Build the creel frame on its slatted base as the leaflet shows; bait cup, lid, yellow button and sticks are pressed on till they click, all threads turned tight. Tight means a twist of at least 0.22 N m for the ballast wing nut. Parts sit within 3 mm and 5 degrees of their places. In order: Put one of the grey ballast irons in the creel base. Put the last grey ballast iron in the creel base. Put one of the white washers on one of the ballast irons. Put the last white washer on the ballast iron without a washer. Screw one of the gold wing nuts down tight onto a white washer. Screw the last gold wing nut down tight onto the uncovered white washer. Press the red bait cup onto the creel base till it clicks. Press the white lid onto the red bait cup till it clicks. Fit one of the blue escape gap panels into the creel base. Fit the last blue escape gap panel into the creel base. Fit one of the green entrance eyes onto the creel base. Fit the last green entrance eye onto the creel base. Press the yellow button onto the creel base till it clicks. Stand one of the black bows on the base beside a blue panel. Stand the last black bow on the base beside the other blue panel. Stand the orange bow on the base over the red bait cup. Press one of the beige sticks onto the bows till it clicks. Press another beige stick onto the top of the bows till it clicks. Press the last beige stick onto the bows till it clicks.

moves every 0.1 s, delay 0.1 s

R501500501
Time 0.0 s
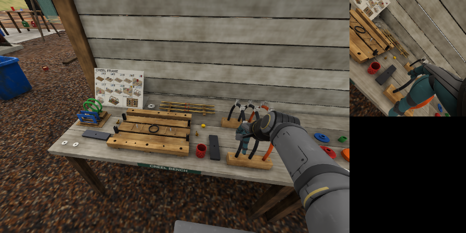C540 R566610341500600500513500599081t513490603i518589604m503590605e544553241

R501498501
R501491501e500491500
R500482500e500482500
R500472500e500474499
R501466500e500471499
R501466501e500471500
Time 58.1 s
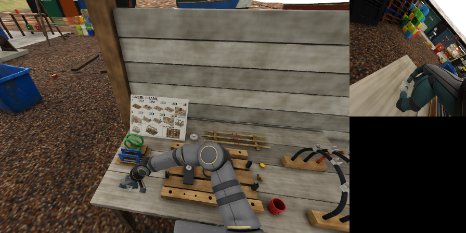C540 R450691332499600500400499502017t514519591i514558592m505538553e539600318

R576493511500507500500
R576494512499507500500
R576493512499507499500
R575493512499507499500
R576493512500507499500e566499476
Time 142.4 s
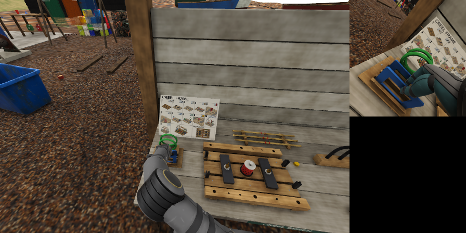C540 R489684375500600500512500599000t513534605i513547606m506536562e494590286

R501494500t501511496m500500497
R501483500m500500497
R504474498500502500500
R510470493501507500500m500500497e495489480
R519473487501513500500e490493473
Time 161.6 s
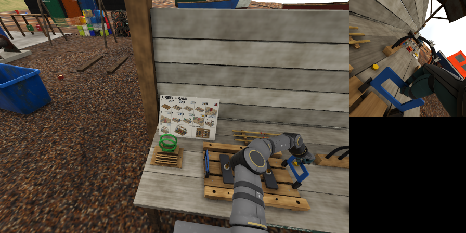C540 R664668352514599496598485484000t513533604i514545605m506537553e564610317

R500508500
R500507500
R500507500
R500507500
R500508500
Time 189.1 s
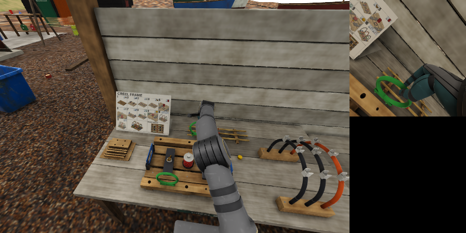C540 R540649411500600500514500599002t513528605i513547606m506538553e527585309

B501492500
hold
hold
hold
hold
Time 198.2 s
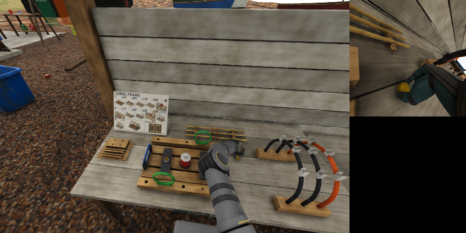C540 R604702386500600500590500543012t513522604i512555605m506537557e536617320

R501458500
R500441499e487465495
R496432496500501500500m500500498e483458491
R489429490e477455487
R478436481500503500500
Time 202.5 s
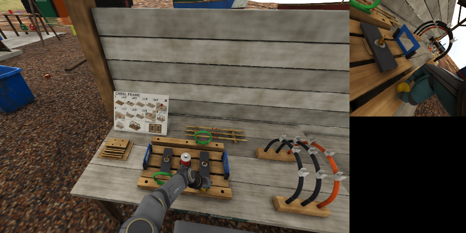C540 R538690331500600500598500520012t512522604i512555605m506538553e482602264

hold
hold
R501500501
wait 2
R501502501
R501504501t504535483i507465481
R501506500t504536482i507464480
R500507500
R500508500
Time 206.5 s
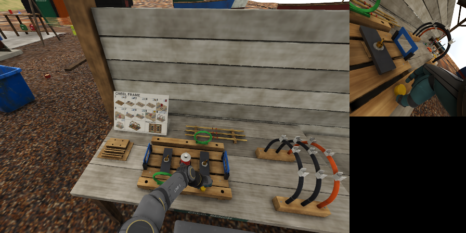C540 R538686331500600500598500520023t513515604i513564605m505537563e483600263

Rt500497501i501504501m500500503
Rt500489501i502512501m499504518
Rt500481500i505520500m499522536
Rt500478499i505520499m500544539
Rt500483498i504514498m501546525
Ri503507498m501536508
Ri502502499m501518500
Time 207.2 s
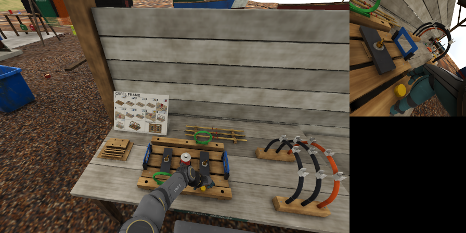C540 R538686331500600500598500520079t512491604i518587605m505578606e483600263

hold
hold
hold
R509490502500501500500t500508501i500498500m500496500
R519479504500502500500t500514501i500492500m500490500
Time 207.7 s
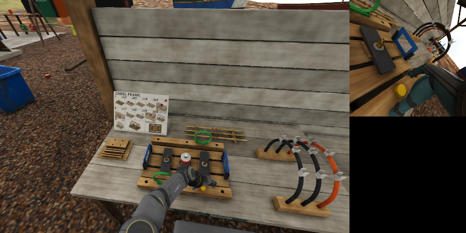C540 R539686332500600500598500520081t512491604i519585606m505589605e483600263

R536469507500503500500t500515501i501491500m500488500
R549465510500504500500t500513500m500488500
R559464512500505500500t500512500i501493499m500488500
R563464512500506500500t500514500i500491499m500488500
R564464512500506500500t500507500i500490500m500488500e521483539
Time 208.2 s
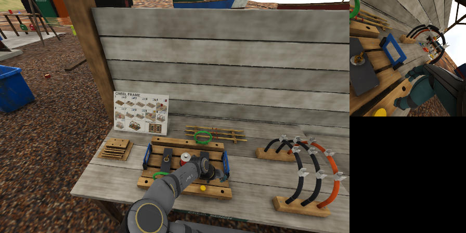C540 R556673335500600500599500514047t512512605i520572606m505571605e487592273

R564464512500506500500t500505500i500489500m500489500
R564463513500506500500t500503500i500495500m500495500
R564463513500506499500i500495500m500496500
R565463512500506499500t500503499m500498499
R564463512500505499500t501515496i499491498m500491497
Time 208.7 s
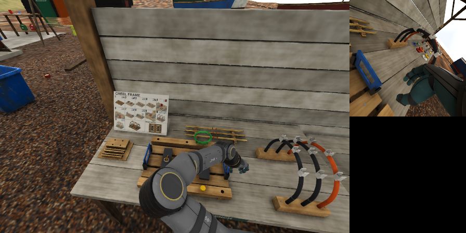C540 R580659340500600500600500506031t513518604i520561606m505561605e498586288

R564464512501505500500t500504499i499497499m500497499
R564463512501505500500t500498501i500501500m500501501
R564463512501506500500
R564463512500506499500
R564464512500506499500
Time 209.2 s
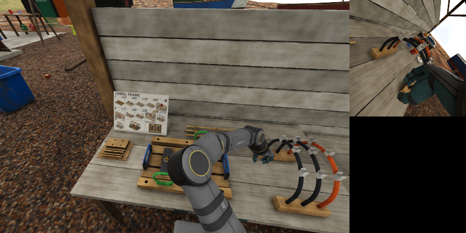C540 R605645345499600500600501499028t513519604i520560605m505559605e514581300

R564464512500506499500m500501500e550501526
R564463512500506500500e553503524
R564463512500506500500e556506521
R564465513501505500500
R561470512501505499500
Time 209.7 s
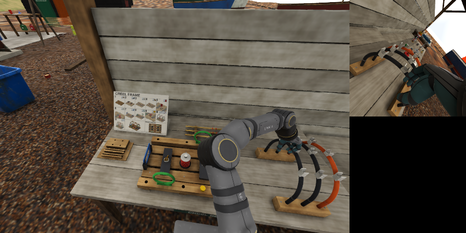C540 R629631350499600499600501491029t513519605i520560605m505560605e535582310

R548487509501504499500
R532505506
R516514503
R507513501
hold
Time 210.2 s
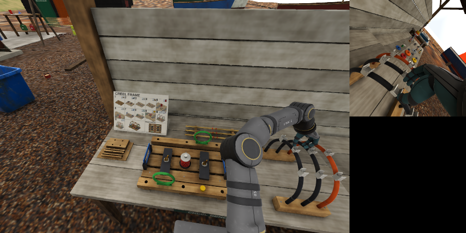C540 R642630352500600500599500487029t513519605i520560605m505560605e548586312

R501504500500500500500
hold
hold
R500500500
hold
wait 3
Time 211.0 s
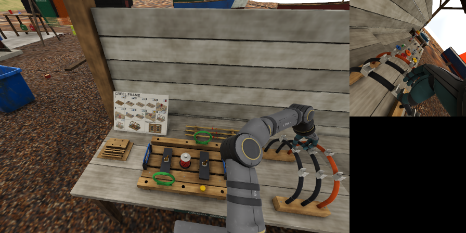C540 R642631352500600500599500487029t513519605i520560605m505560605e548586313

R499499500
hold
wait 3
R500507500
R500514500
R500521500
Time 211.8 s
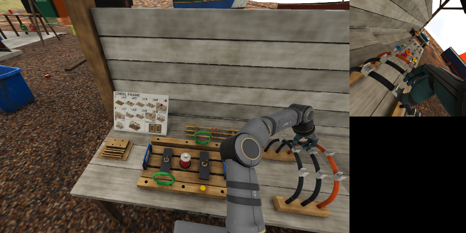C540 R642632352500600500599500487029t513519605i520560605m505560605e548586313

R500522500500499500500t500503500i500498500m500497500
R500517500t500506500i500495500m500495500
Rm500495500
R500504500t500505500i500495500m500495500
Rt500504500i500495500m500495500
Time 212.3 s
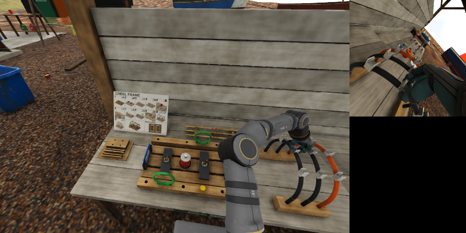C540 R642639352500600500599500488019t513524605i520556605m505555605e547588314

Rt500505500i500495500m500495500
Rt500500499i500495500m500499500
Rt500505498i500498499m500498499
Rt501514495i499495498m500494497
Rt502523492i498492497m499491496
Rt503524491i498490496m499490495
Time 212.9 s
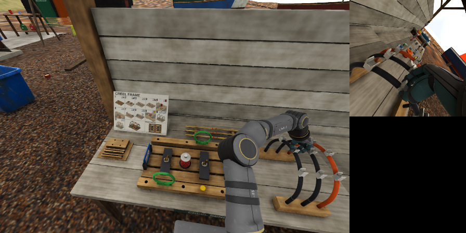C540 R642639352500600500599500488014t513526604i520552605m506552605e547588314

hold
Rt503521492m500489495
R500494500
R500485500
R501475500
R501469500
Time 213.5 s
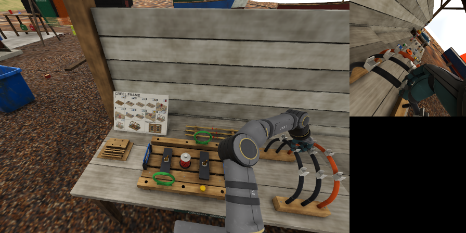C540 R642636352500600500599500488013t513527604i520552605m506552605e547587313

R501466499
R500463499
R500455499e506491494
R500443500
R500433500
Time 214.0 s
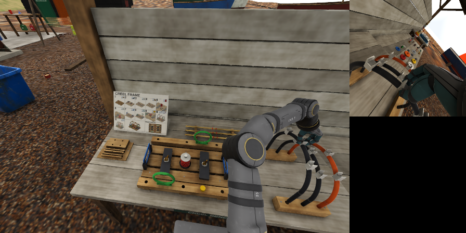C540 R642620352500600500599500488013t513527604i520552605m506552605e549583311

R500426500
R500429499
R501438499
R500455499
R500474500
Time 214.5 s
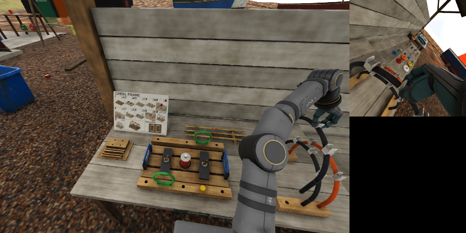C540 R642595352500600500599500488013t513527604i520552605m506552605e560578306

R500488500
hold
hold
hold
hold
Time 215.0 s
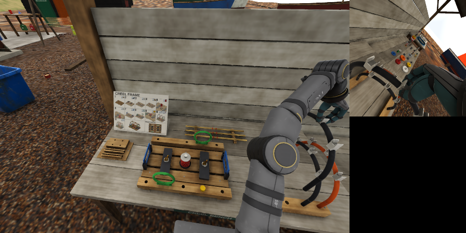C540 R642592352500600500599500488013t513527604i520552605m506552605e563578305

B500506500
B500515500
B500528501
B500539501
B500549501
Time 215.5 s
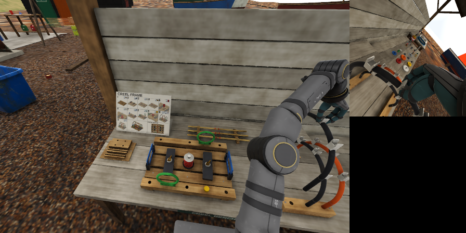C540 R642592352500600500599500488013t513527604i520552605m506552605e562578305

B501557501
B501564501
B500570501
B500573501
B500573501
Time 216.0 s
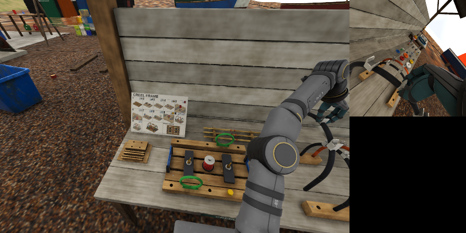C540 R642592352500600500599500488013t513527604i520552605m506552605e563578305

B501572501
B500569501
B500564501
B500556501
B501548501
